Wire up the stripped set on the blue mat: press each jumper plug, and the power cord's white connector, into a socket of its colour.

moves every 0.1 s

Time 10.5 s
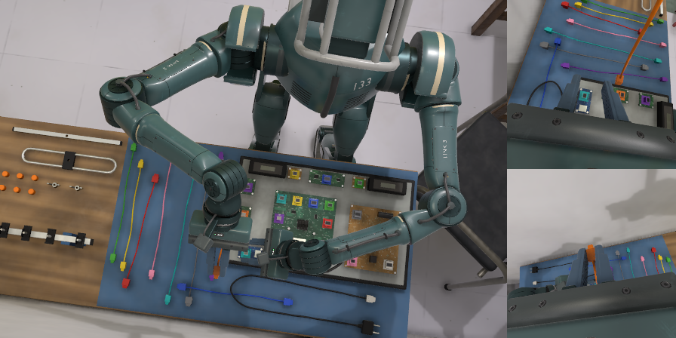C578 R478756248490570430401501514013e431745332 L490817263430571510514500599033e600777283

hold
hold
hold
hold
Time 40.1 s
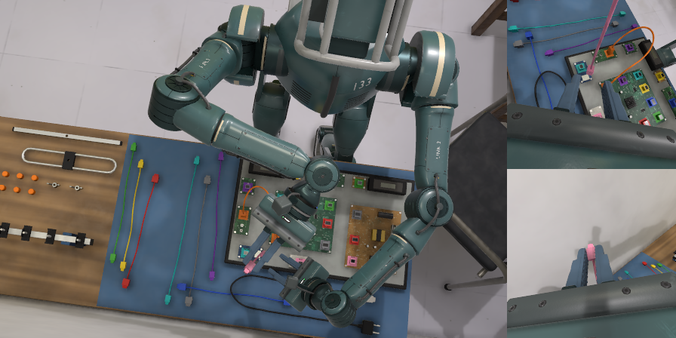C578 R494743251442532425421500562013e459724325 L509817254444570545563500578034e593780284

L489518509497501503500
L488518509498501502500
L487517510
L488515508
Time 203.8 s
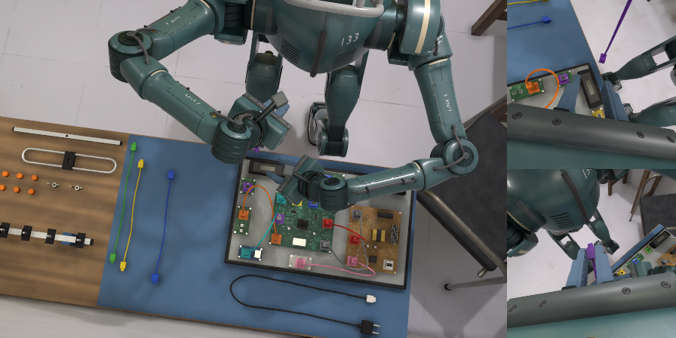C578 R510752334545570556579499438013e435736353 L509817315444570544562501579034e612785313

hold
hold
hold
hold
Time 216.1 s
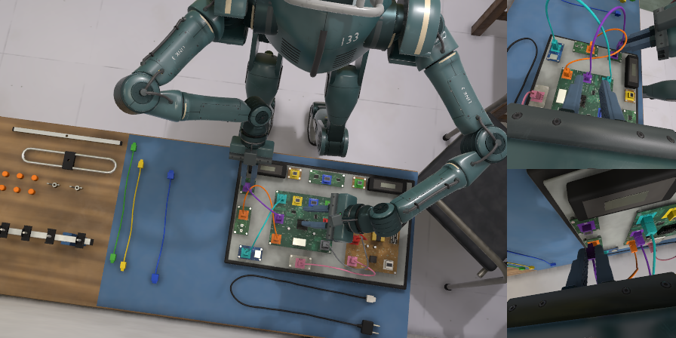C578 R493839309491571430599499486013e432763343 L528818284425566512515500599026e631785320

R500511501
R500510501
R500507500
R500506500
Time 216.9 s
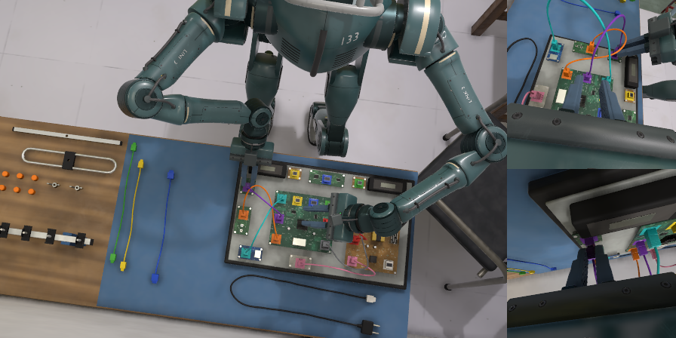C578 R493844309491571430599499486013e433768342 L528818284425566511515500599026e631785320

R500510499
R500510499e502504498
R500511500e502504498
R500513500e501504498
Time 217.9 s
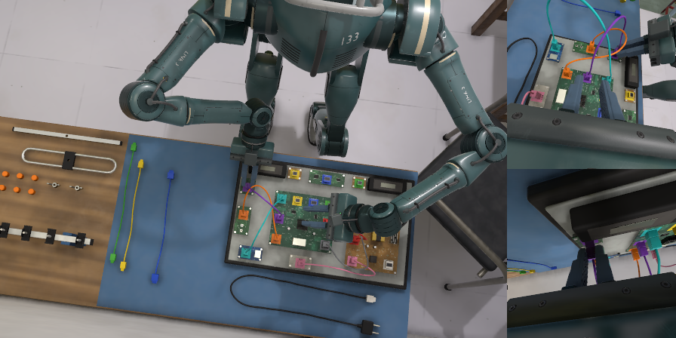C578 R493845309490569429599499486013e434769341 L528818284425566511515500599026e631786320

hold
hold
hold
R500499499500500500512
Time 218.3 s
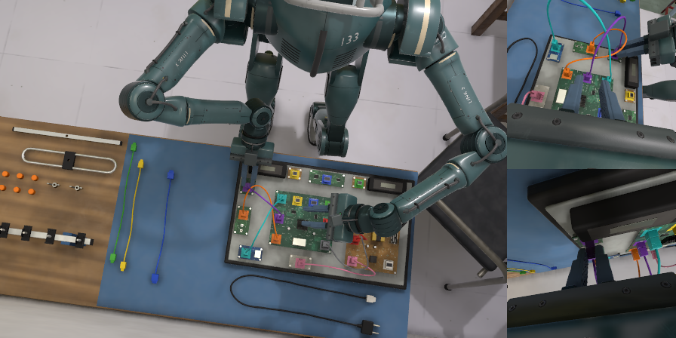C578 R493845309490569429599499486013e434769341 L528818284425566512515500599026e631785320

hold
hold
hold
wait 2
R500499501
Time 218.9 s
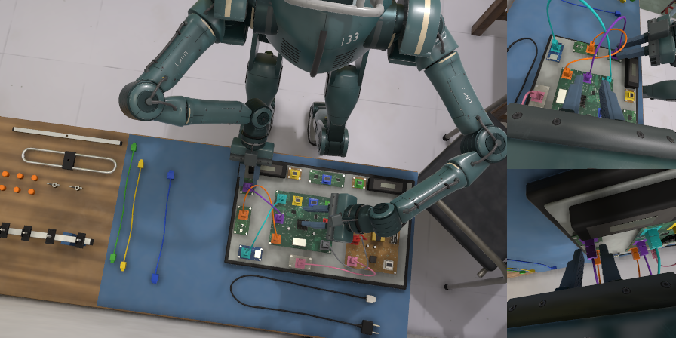C578 R493845309490569429599499486025e434769342 L528818284425566512515500599026e631785320

R500490505
R499480510e495487505
R492472515505500499500e486475516
R484470517511500499500e476466528
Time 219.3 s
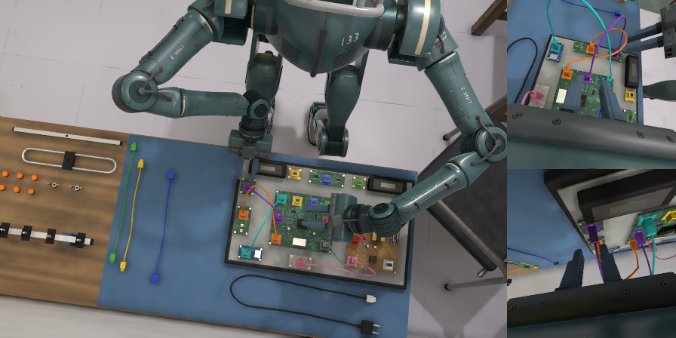C578 R491836313491573432599499486025e431763344 L528818284425566512515500599026e631785320

R475474516516501498500
R469481514518500498500
R468487513519500497500e464494552
R468491512519500497500e470503547
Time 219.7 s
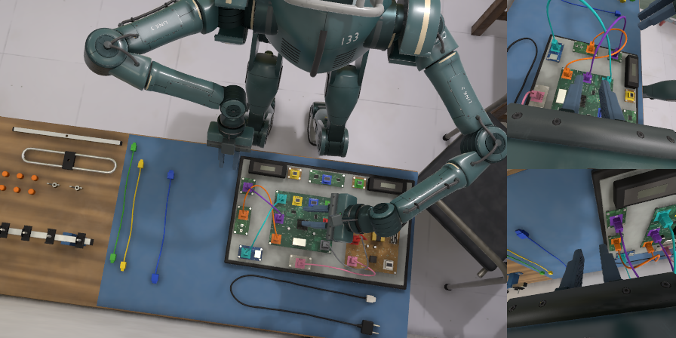C578 R480829319493586449599500486025e417754364 L528818284425566512515500599026e631785320

R468494511519500497500
R468494509519500498500
R468495509519500498500
R466496510520500498500
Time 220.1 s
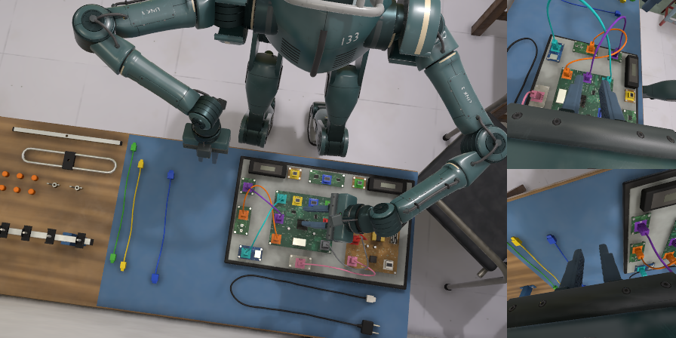C578 R465826323497597477599499485025e409756378 L528818284425566512515500599026e631785320

R463497511520500497500
R460497512519500497500
R458498512519500497500
R457499512519499498500
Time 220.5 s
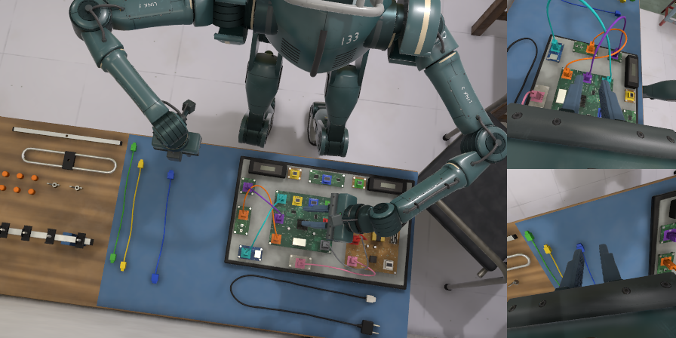C578 R449825328502600504599499485025e406760386 L528818284425566511515500599026e631785320

R460501512519499498500
R462503512519500498500
R465504511519500498500
R467505509519500498500
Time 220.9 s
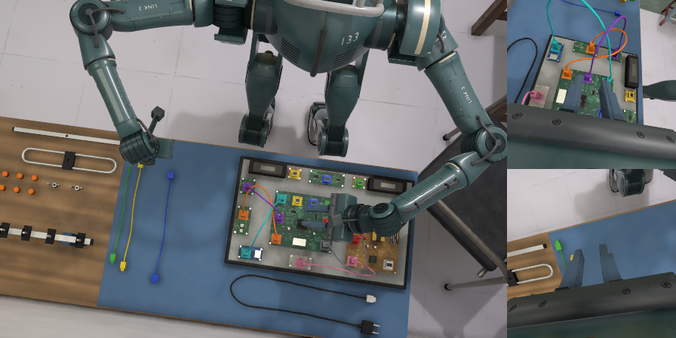C578 R433826332505595531599499486025e406761385 L528818284425566511515500599026e631785320

R469507508519500498500
R469509509519500498500
R470511509518500498500
R471514508517500498500
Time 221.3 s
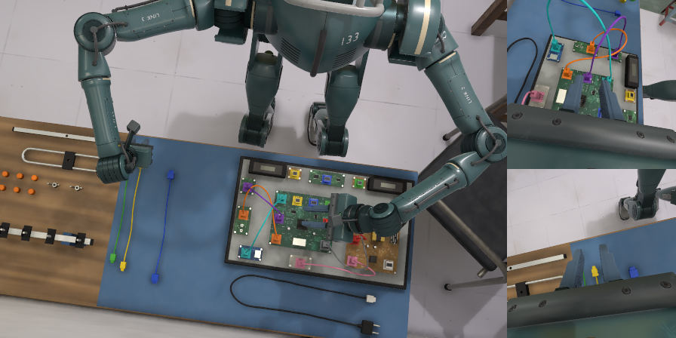C578 R420830336508583555599500485025e408762378 L528818284425566511515500599026e631785320

R473519508516499498500
R477522507515499498500
R485523505511500499500
R491522503507500499500
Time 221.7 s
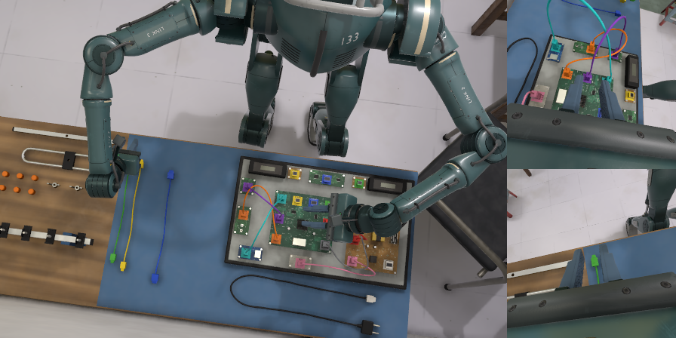C578 R412838338510572569599500486025e412767368 L528818284425566511515500599026e631785320

R496514501
R499505500501500500500
hold
R500500500
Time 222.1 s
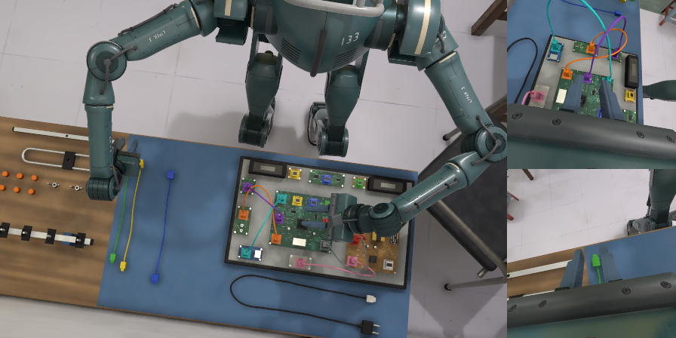C578 R411841339511569571599500486025e413770366 L528818284425566511515500599026e631785320

R500502499
R500508498499500500500
R500515497499501500500
R500520498499501500500
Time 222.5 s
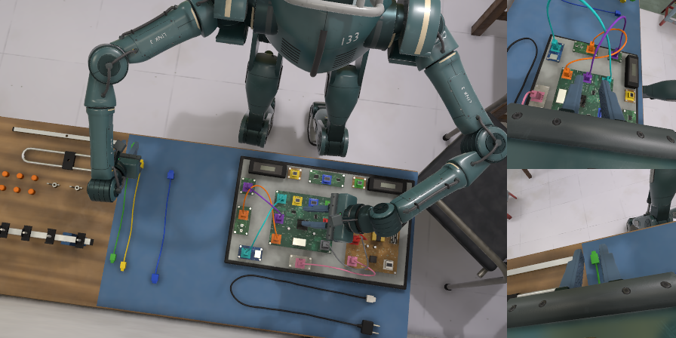C578 R411846338511570571599499485025e413771365 L528818284425566512515500599026e631785320

R500520499
R500518500
R500515500
R500511500
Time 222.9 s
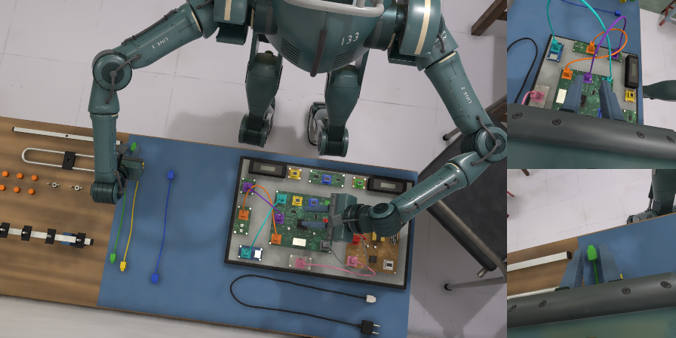C578 R411853338511570570599499485025e415775362 L528818284425566512515500599026e631785320

R500508500
R500505500
hold
hold
hold
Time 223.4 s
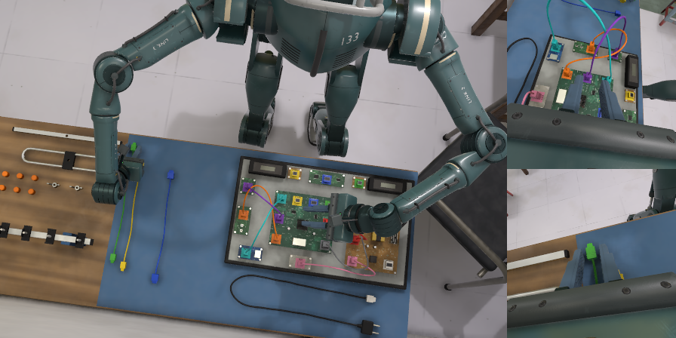C578 R411854338511570570599499485025e415776362 L528818284425566512515500599026e631785320

R500500500500500500475
hold
hold
hold
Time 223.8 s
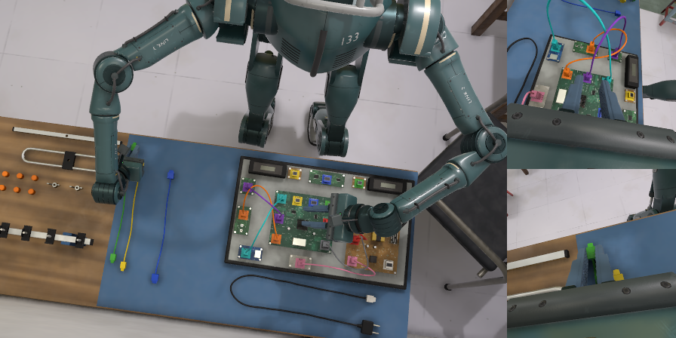C578 R411854338511570570599499485013e415776362 L528818284425566512515500599026e631785320

hold
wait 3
R501488499499499500500 L500500500500500500508
R503475496498498499500
R507463491494494497500e495475509
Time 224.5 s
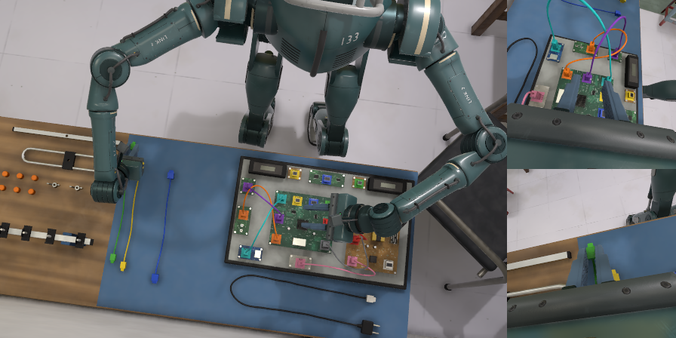C578 R412848337510572569599498487013e414774363 L528818284425566512515500599033e631785320

R511458486492490495500e496473510
R514456483491486494500e497477509
R515457482491484494500
R515460483492483494500
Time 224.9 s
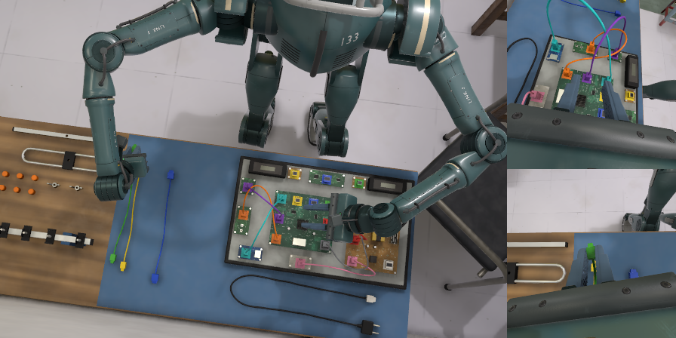C578 R418830330503580560599490509013e413764367 L528818284425566512515500599034e631785320

R515463483492483494500
R515465484492483494500
R515466485492483495500
R515467486493482496500
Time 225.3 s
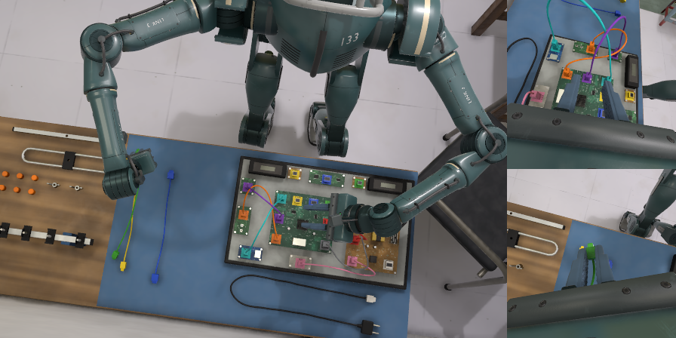C578 R423817324497586551594485531013e413758368 L528818284425566512515500599034e631785320

R514468487493482496500
R514469489493482497500
R515470490493482497500
R515471491493481498500e504484502
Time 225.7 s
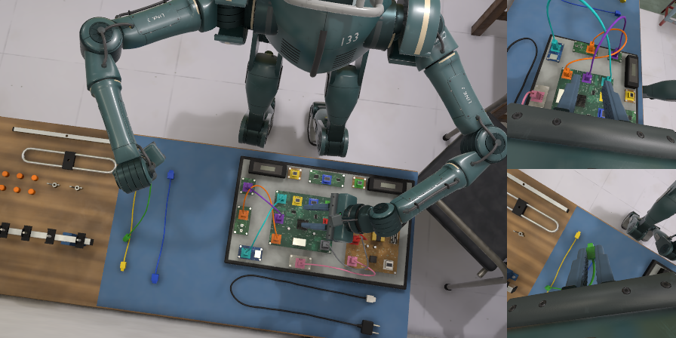C578 R429804319489591540582485556013e415752368 L528818284425566512515500599034e631785320

R515471492493481499500e505479505
R516472495493481500500e506478506
R517474498493482500500e504482507
R518475500493482501500
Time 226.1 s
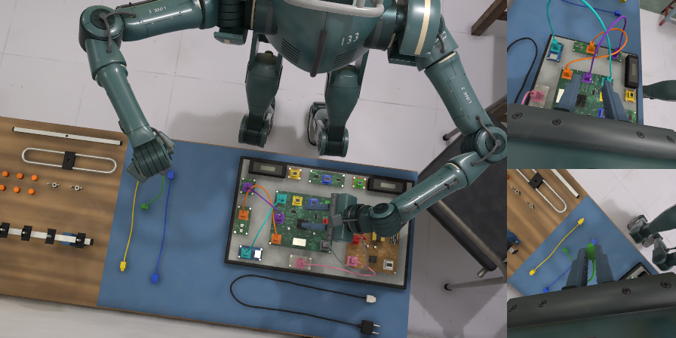C578 R437791317479595524560493579013e417744370 L528818284425566512515500599034e631785320

R519475501493482501500e504484508
R521477503494481502500e506482509
R523480504494481502500e505484508
R525482505494481503500
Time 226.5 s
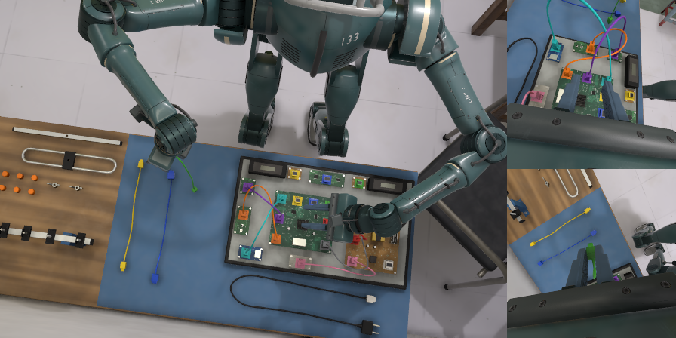C578 R446782318472596508536503593013e419738374 L528818284425566512515500599034e631785320

R526484504494482503500
R527487503495482504500
R529488502495482504500
R530489500495481505500e512484498
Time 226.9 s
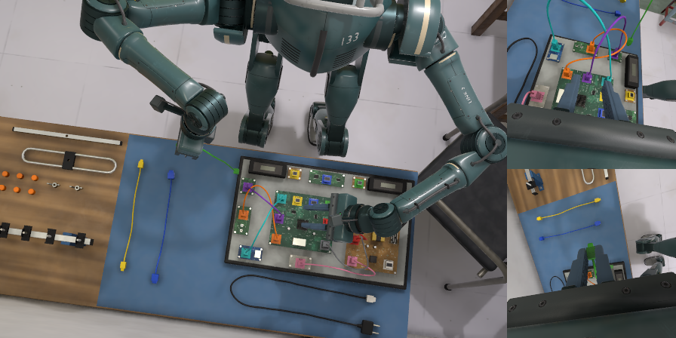C578 R457776319466594492510512599013e421733374 L528818284425566512515500599034e631785320

R531490499496481505500e517478500
R532491497496482506500e519478498
R533491496496482506500e520483493
R534492495497481506500e520486490
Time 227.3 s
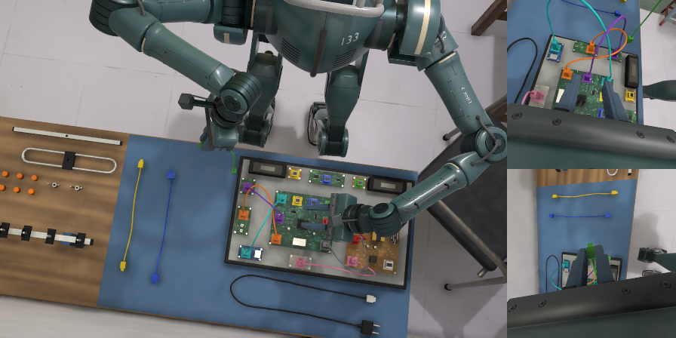C578 R471773318462590477482517597013e429725373 L528818284425566512515500599034e631785320

R535493494498481507500 L500498501
R535493493498482508500 L501491503500503499500
R537493492498482508500 L504483506500506499500
R538492491498482508500 L507479514499510499500
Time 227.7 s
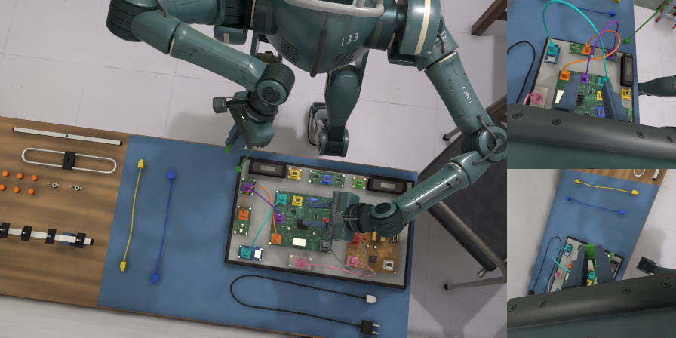C578 R485770315460584464456516588013e439720367 L529814285427566516521500598034e630784320

R539492490498482509500e533487487 L510480521499513499500
R541492489499483510500e537487487 L513486527499516499500
R542491489499484511500e540488487 L513493530500517499500
R542490489499485511500 L512501531500517498500
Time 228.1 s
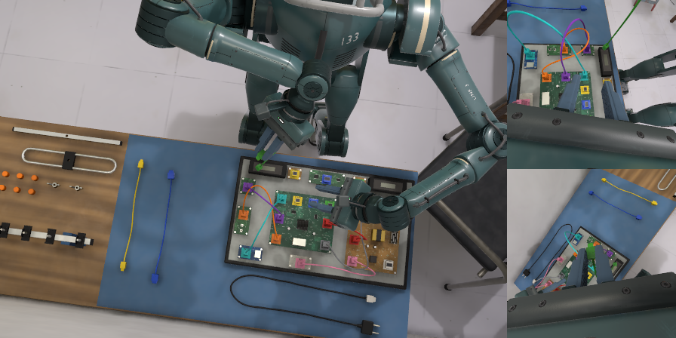C578 R500766311458578454436510576013e454714361 L533809295432568528539501592034e633782321

R540489489499486510500 L509507531499516497500
R534486491499488509500 L505512529499515498500
R526483493499490507500 L501514527500513498500
R515483496499494504500 L496515521500509499500
